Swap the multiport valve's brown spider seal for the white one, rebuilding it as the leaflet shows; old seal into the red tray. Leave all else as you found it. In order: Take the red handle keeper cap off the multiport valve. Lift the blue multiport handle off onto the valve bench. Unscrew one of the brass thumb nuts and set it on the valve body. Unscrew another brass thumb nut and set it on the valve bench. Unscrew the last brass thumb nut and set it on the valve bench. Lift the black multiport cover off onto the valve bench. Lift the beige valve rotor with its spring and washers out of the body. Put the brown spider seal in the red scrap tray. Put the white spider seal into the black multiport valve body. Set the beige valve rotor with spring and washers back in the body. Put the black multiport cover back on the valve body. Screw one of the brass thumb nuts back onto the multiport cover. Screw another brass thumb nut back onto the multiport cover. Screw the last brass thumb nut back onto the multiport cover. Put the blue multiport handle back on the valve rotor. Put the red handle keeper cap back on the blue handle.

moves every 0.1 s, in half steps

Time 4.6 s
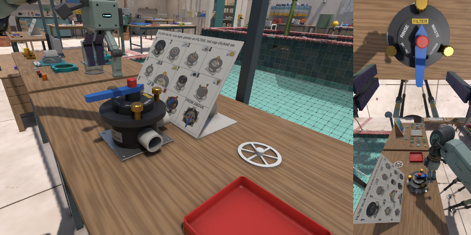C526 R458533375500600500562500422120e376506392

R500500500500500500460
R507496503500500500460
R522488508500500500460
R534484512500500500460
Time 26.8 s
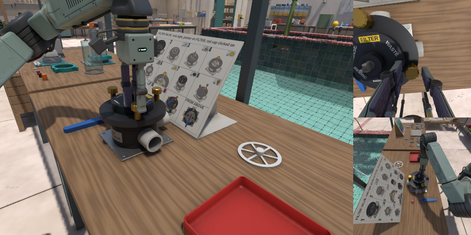C526 R478546362500600500544500410037e402517399

R500500500500602500483e509516505
R500500500500566500500
R500500500500518500500
R500500500500460500500
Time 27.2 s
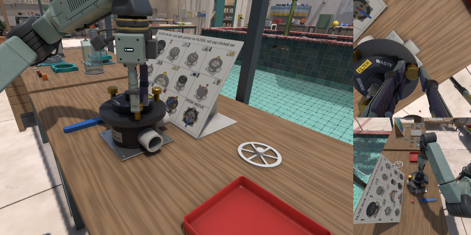C526 R478546362500600500497500400026e403520400

R500500500500412500500
R500500500500394500500e469444478
R500500500499390502493
R500500500499388502504e484468485
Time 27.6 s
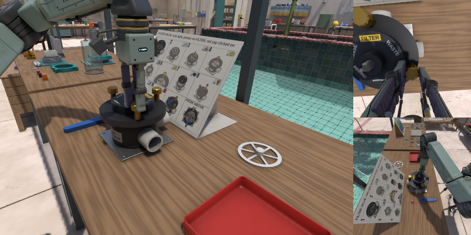C526 R478546362500600500564500423025e397509396

R500500500500388500500e497490495
R500500500500390500500e500494497
R501500498500390500500e500496497
R501500498500388500500e503502500
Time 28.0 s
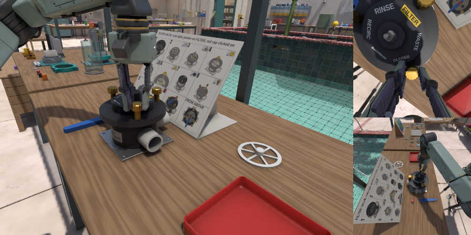C526 R478546362500600500599499487025e396508395

R501500498500390500500e505506504
R501500498500390500500e502500501
R501500498500388500500e501498498
R501500498500388500500e504504501
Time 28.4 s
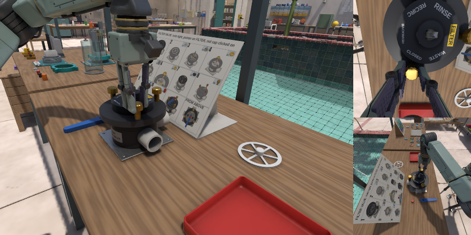C526 R478546362500600500569500572025e397508395

R501500498500388500500e503506503
R503500500498388499500e500500500
R503500500498388499500e500498500
R503500500500388500500e503504503
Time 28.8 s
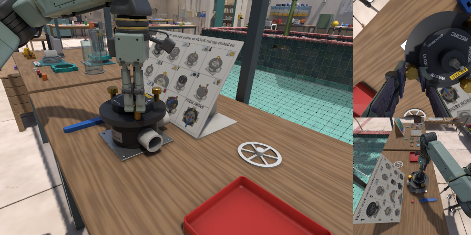C526 R478546362500600500492500600025e397508395

R503500500500390500500e503506503
R503500500501388498500e500502500
R503500500501388498500e500498500
R503500500500390500500e502502501
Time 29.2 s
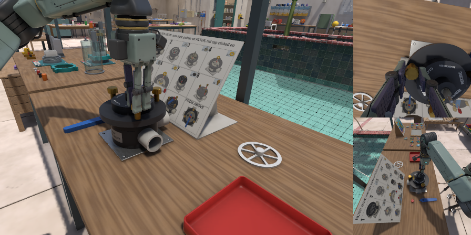C526 R478546362500600500421500561025e397508395

R502500501500390500500e503506503
R502500501500390500500e502502501
R502500501500390500500e498496499
R502500501500390500500e494484492
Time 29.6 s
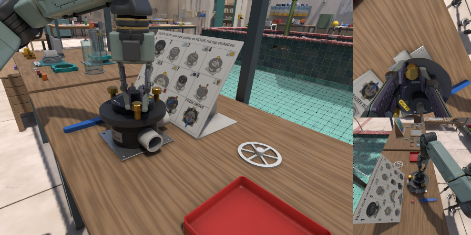C526 R478546362500600500402500482025e397508395

R502500501502398501500e495488493
R502500501502432501500
hold
hold
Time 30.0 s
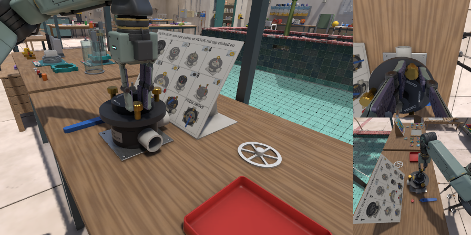C526 R478546362500600500422500437025e396506394

R502500501500500500500
R502500501500508500512
R502500501500546500500e513530516
R500500500500588500500
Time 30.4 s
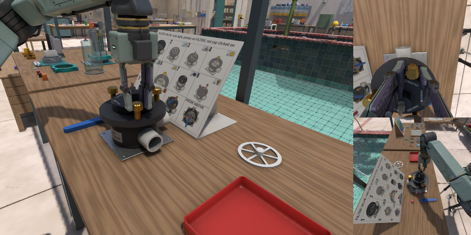C526 R478546362500600500414500449032e397508395

R500500500500608500500
R500500500500610500500e520538516
R500500500500612500500e511520509
R500500500500610500500e503504503
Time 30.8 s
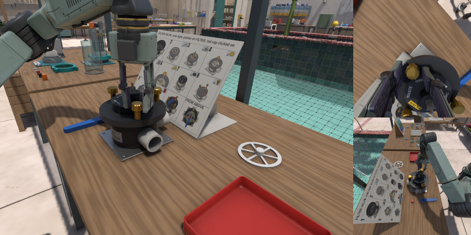C526 R478546362500600500404500528037e402517399

R500500500500612500500e500500500
R500500500500610500500e500502500
R500500500500612500500e500502500
R500500500500610500500e496494499
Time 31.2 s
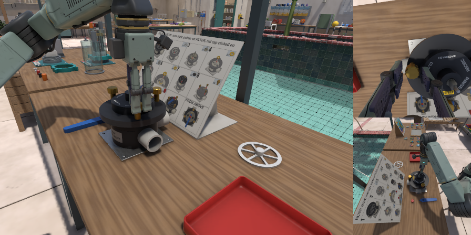C526 R478546362500600500457500590037e402517399

R500500500500610500500e499502502
R500500500500610500500e503506503
R500500500500610500500e497498500
R500500500500610500500e494492498
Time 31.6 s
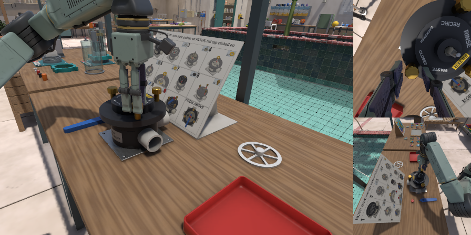C526 R478546362500600500537500593037e402517399

R500500500500612500500e502504501
R500500500500610500500e502504501
R500500500500610500500e497498500
R500500500500608500500e497498500
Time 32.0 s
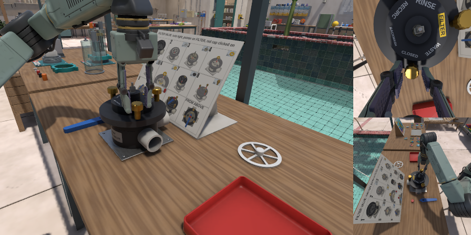C526 R478546362500600500594500534037e402517399

R500500500500610500500e500500500
R500500500500612500500e500502500
R500500500500612500500e503502500
R500500500500610500500e500500500
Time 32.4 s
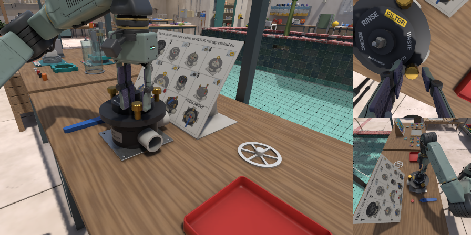C526 R478546362500600500588500453037e402517399

R500500500500610500500e497494497
R500500500500612500500e502502501
R500500500500608500500e506506502
R500500500500604500483e513518506
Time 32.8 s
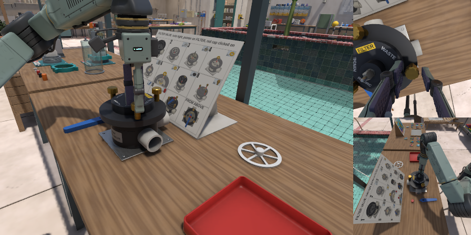C526 R478546362500600500525500403037e402517399

R500500500500566500500
R500500500500518500500
R500500500500460500500
R500500500500412500500
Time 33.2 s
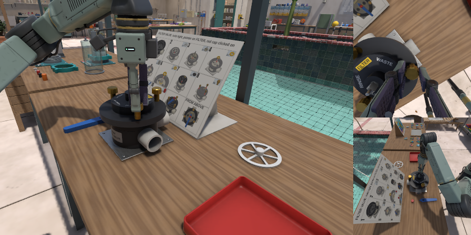C526 R478546362501600500509500400026e403519399

R500500500500394500500e468442476
R500500500499388502493
R500500500499390502504e484468485
R500500500502388501500e498492496
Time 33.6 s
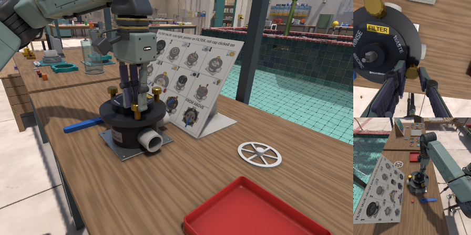C526 R478546362500600499580499439025e397509395

R500500500502390501500e501498498
R500500500500390500500e500496497
R501500498500388500500e502502501
R501500498500390500500e503504503
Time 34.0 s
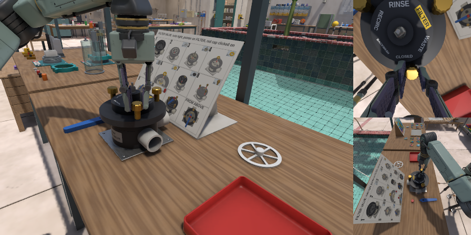C526 R478546362500600500598500518025e397508395

R501500498500390500500e500500500
R501500498500388500500e500498500
R501500498498390499500e502504501
R501500498498390499500e503506503
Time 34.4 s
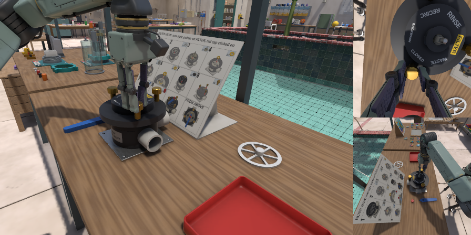C526 R478546362500600500553500585025e397508395

R501500498498388499500e502502501
R503500500500390500500e500498500
R503500500500388500500e500496497
R503500500500388500500e497494497
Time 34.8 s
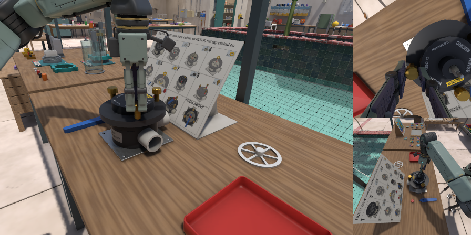C526 R478546362500600500472500596025e397508395

R503500500501388498500e497496497
R503500500501390498500e502502501
R503500500500390500500e503504503
R503500500500388500500e500500500
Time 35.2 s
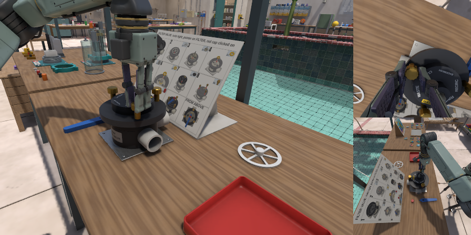C526 R478546362500600500410500544025e397508395

R502500501500386500500e500498497
R502500501500390500500e502502501
R502500501500390500500e495486493
R502500501502396501500e497490495
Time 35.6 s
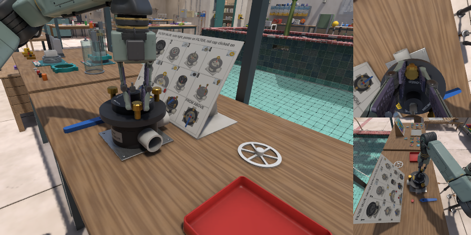C526 R478546362500600500407500463025e396507394

R502500501502432501500
Re503504503
hold
R502500501500500500500
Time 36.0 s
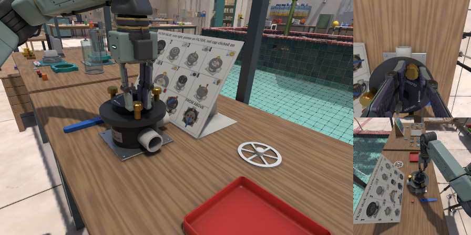C526 R478546362500600500422500437025e397507394

hold
R502500501500508500512
R502500501500548500500
R502500501500588500500
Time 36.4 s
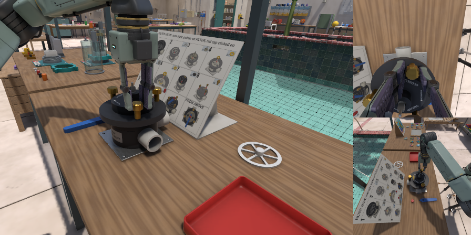C526 R478546362500600500418500442029e398509395

R500500500500608500500e529556524
R499500502500610500500e520540516
R500500500500610500500e508516506
R498500499500610500500e502502501
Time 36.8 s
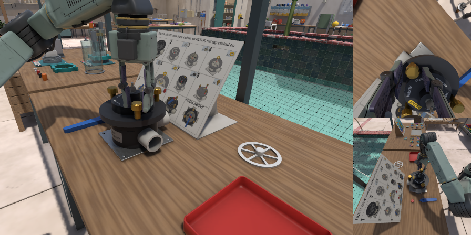C526 R478546362500600500404500528037e402517399

R498500499500612500500e496494499
R500500500500610500500e499502502
R500500500500610500500e502506501
R502500501500612500500e498498499
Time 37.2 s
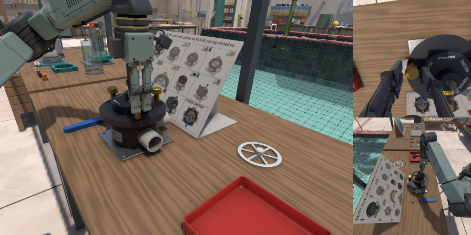C526 R478546362500600500456500590037e402517399

R500500500500610500500e494492498
R500500500500612500500e500504503
R500500500500612500500e502504501
R500500500500612500500e498498499
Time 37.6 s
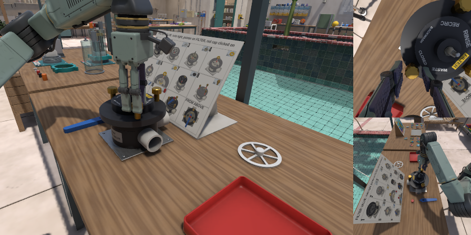C526 R478546362500600500538500592037e402517399

R500500500500608500500e497498500
R500500500500608500500e499500502
R500500500500610500500e500500500
R500500500500610500500e502504501
